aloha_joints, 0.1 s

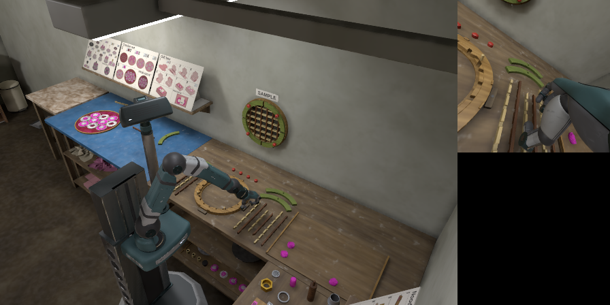R joints -63 21 115 7 0, 293 493 100, 0 0 -100, 45 89 0, 29, tips 16 16 107, 16 78 108, 7 43 74. Torso joints 514. Base. Camera 989 -579 1393, -50 64 -59, 79 61 -1
[-1.102, 0.375, 2.005, 0.115, -0.001, 0.31, 0.016, 0.016, 0.107, 0.016, 0.078, 0.108, 0.007, 0.043, 0.074, 0.514, 0.000, 0.000, 0.000]

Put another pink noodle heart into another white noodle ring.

[-1.104, 0.373, 2.007, 0.114, 0.000, 0.31, 0.016, 0.016, 0.107, 0.016, 0.078, 0.108, 0.007, 0.043, 0.074, 0.514, 0.038, 0.000, 0.000]
